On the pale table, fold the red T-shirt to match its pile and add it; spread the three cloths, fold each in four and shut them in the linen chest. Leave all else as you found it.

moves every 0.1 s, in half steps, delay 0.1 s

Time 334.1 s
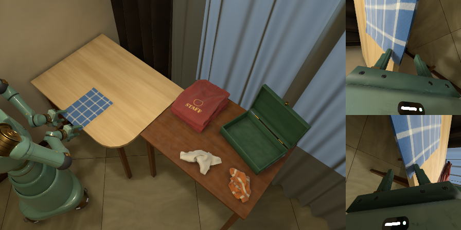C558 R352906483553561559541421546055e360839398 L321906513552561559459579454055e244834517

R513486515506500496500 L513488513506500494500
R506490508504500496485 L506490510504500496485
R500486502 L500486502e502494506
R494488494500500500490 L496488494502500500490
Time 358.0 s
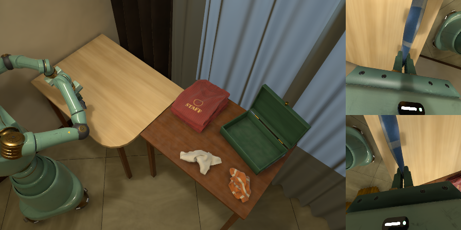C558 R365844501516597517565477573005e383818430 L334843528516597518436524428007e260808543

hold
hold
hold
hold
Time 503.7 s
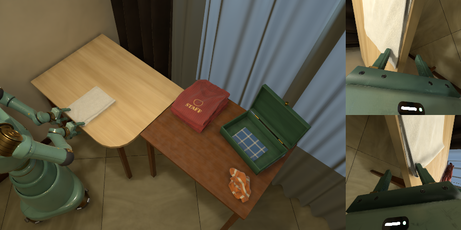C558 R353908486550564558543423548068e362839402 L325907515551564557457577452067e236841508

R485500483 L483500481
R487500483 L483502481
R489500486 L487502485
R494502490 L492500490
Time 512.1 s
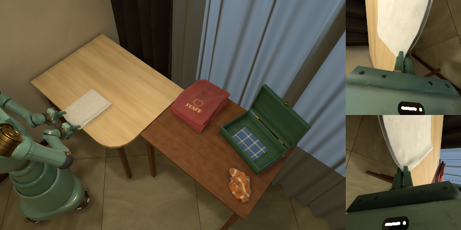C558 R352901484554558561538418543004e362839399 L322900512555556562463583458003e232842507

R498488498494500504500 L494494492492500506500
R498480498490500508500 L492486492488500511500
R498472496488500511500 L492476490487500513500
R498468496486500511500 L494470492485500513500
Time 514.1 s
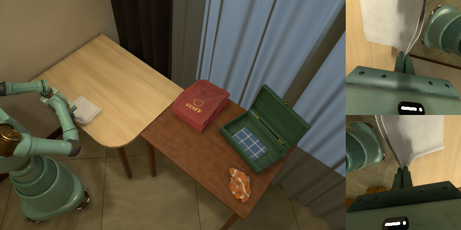C558 R352871485507599508566490574003e372828413 L322872512506600507434509426003e248835514

R521498525494500504500 L519498523494498504500
R508498510498500502500 L509498512498500502500
R502498502 L502498502
hold
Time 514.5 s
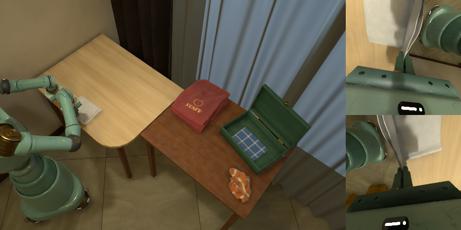C558 R355871488505600505566493575003e372827417 L324872515503600504434505425003e252834516

hold
hold
R498498500
Re504508504 L500498500e502510504
Re508514508 Le504518510
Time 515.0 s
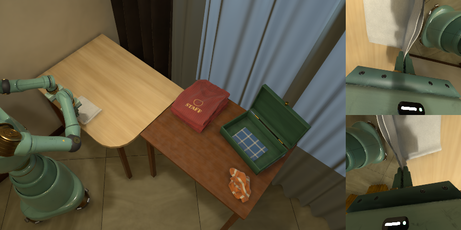C558 R355871488505600505566493575003e373827417 L324872515504600505434506425003e252834516

R500498500e514518509 L500498500e507522518
Re519518511 Le507520524
Re521518511 Le507518526
R500500498e521516511 Le507514528
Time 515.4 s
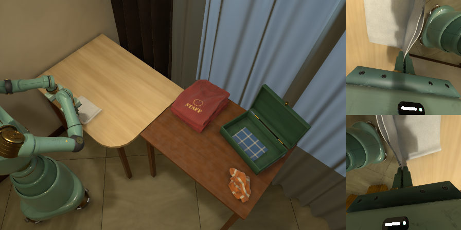C558 R355871488505600505566493575003e375830418 L324872515504600505434506425003e253838519

Re517512511 L500500500e507512524
R500500500e512508509 Le505508518
R500500500e506504506
hold
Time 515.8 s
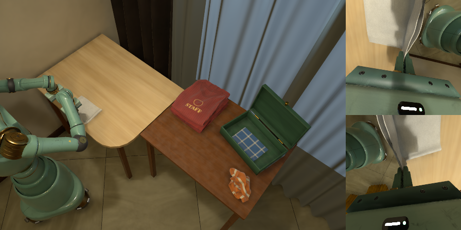C558 R355871488505600505566493574003e379833420 L324872515504600505434506425003e255840524

L500500498
hold
hold
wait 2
R504506506498500500500 L500504504498500500500
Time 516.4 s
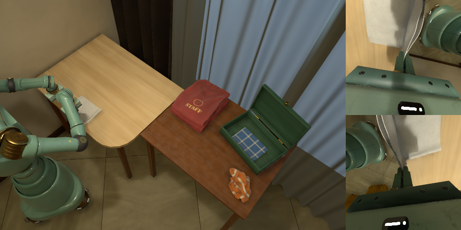C558 R355871488505600505566493574003e379833420 L324872515504600504434506425003e255840524

R511512516496500502500 L502510510e498496504
R519520529496500504500 L511518518498500502500e502492508
R528526539496500504500 L517522527496502502500
R532526545496500504500 L528522535496502502500
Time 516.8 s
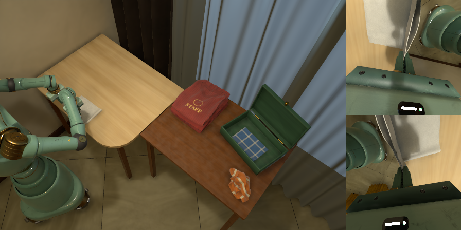C558 R357874492503600503566496575003e377834423 L325874517503600503434504425003e255840525

R536522546 L534520544496500502500
R538522546498500502500 L536522548
R536524544498500502500 L536524546498500502500
R532532539498500502500 L532532539498500502500
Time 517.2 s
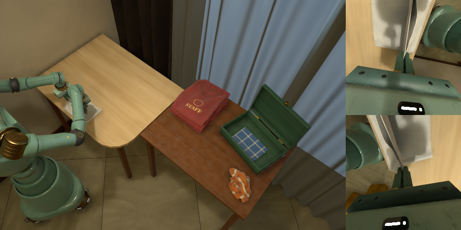C558 R366880503500600499566501575003e372833432 L333880527500600499434500425003e263838522

R528540533498500502500 L530540533498500502500
R525546529496500502500 L525546529496500502500e535496478
R523548525496500502500 L523546525496500502500
R521544523498500502500 L521544521498500502500
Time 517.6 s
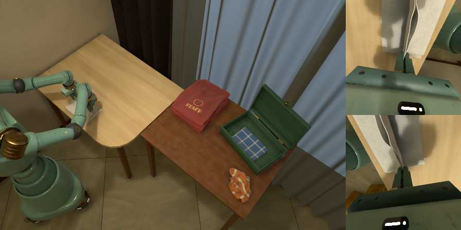C558 R371888509497600496566505575003e368831439 L339888534497600496434496425003e270837520

R519536521500500502500 L519538519498500502500
R515530515500500500500 L513530515
R513524511 L509524512
R506516508 L506516508
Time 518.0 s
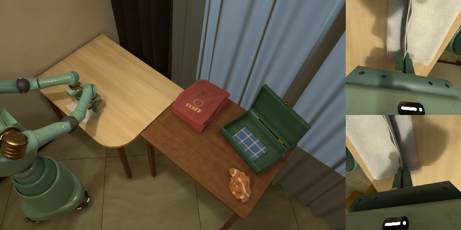C558 R375897513495600494566508575003e361826448 L343897538495600494434493425003e278832517

R504510504 L504510504
R502504502500500500500
hold
hold
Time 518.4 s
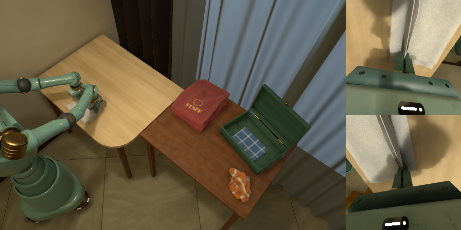C558 R376899514495600494566508575003e359824451 L344898539496600494434493425003e280831516

hold
L500500500
hold
hold
hold
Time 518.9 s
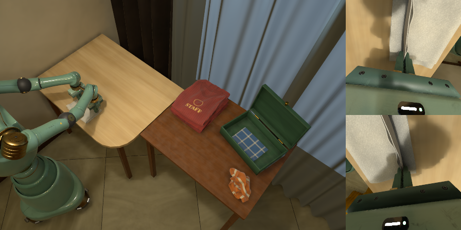C558 R376899514495600494566507575003e360824450 L344898539496600494434493425003e280831517

L500500500
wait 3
L498500498500500500510
R500498500502500498504 L498502498502500500504
R500498500504500498508 L500504500504500498509
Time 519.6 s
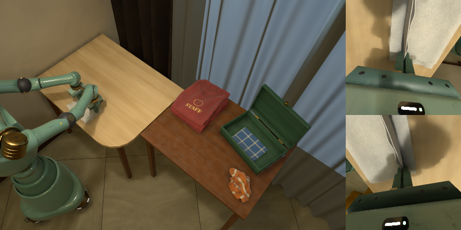C558 R376899514495600494566507575004e360825450 L344898539496600494434493425012e279832517

R502498504506500496500 L502502502506500496500
R506496508508500494505 L506500506506500494504
R511496512510500492500 L511498512508500492500
R517498517512500489500 L515498517512500489500
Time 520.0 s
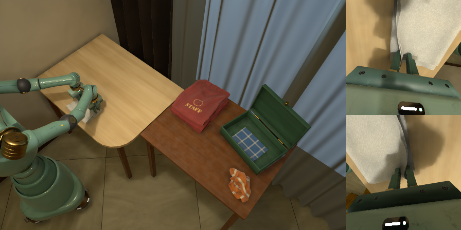C558 R377898516499600499566501575016e362827447 L345899540499600498434498425016e278833517

R525500527515500487500 L521500527517498487500
R530498535517500485507 L528498533517500485507
R521492527515500485500 L523492525515500487500
R511482514512500489512 L513484511512500489512
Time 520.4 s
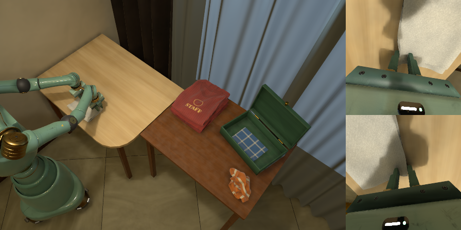C558 R382898522509599510566487574023e362827447 L350899546509599510434513426023e277833518

R502462500508500494500 L500462500508500494500
R496444494506500496505 L496442496506500496505
R494444492 L494444494
R494456492 L494458492
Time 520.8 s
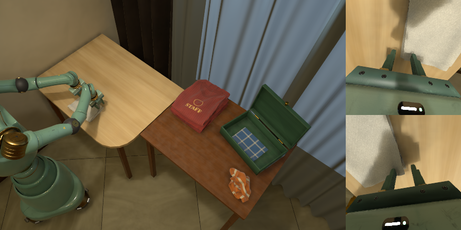C558 R383889522514598515565479573040e368828441 L350890546513598516435520427040e272834520

R496476496500500500500 L496476494500500500500
R498492498
hold
hold
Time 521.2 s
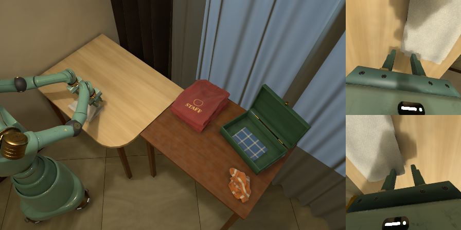C558 R382885521514598515565479573040e369828440 L349886546513598516435521427040e271834521

hold
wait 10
R500492500500500500504 L491494488502500498505
R498482498500500500512 L483488477502500498517
R496470496 L472482463504500496500
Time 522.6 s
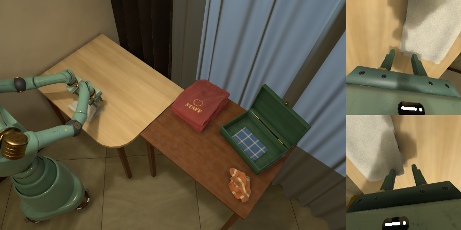C558 R382883521514598515565479573052e369828440 L348884543514598517435522427057e269836521

R494464492500500500509 L468480453506500494511
R491466488 L466482452506500496500
R487472487500500500509 L466486452504500496512
R487480485 L470490455504500496500
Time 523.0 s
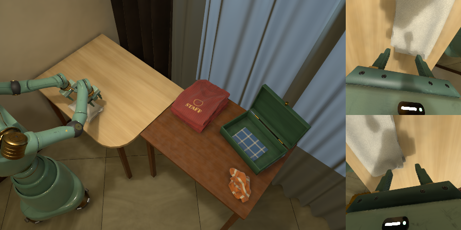C558 R380877519514598516565479573070e371828438 L341881533519596520436528428080e260843519

R485486483500500500507 L472494459506500496505
R481492477504500496500 L474498461508500494500
R476498465508500492508e516520457 L476502463508500494506
R468500451512500491500 L478506465508500494500
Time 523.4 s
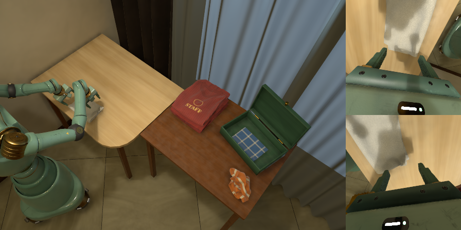C558 R377875515516597518564476573085e373830435 L336880526523594525438534429091e254846517

R459502440512500491508 L478510467510500494505
R455502434510500492500 L479516469510500492500
R455504432510500492507 L481518471508500492506
R459506436510500492500 L483520475508500494500
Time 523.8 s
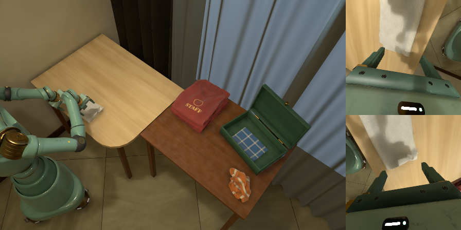C558 R367875500524593528562464570100e376838418 L331883518529590532440543432102e246851514

R463506444510500490506 L487520479510500494504
R474508457510502490500 L491522484508500494500
R483514473510502492500 L494526490508500494500
R491530482508500492500 L496534494506500494500
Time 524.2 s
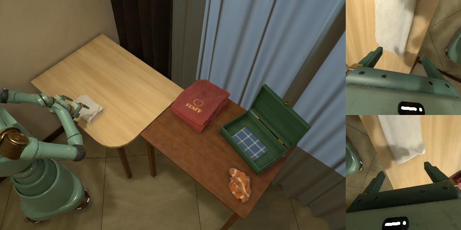C558 R361877491531589535559454566106e375842408 L329888515533587537443550435106e241852512

R498542490508500492500 L498542496506500496500
R498548494510500492500 L498544496504500496500
R498546496510498492500 L498542498504500496500
R498538496 L500536500
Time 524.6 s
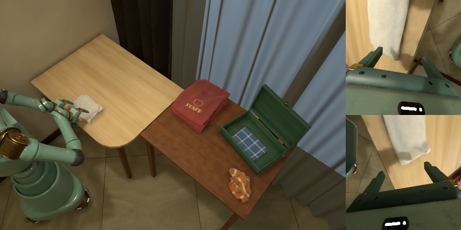C558 R360887489536584540556446563106e374844403 L328898514536584540444554437106e239853511

R498528496 L500532498
R500520498 L500528500
R498518498 L500524500
R498510498 L502516500
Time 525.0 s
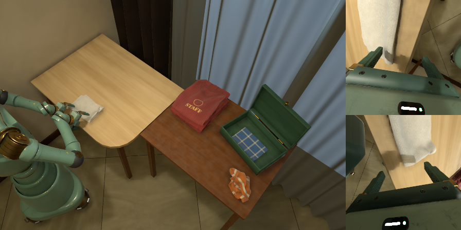C558 R360892489536584541555445563106e373845402 L328904514536584541445554437106e239853511

R500504498 L502510502
hold
R500500500
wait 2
L498500498e498498508
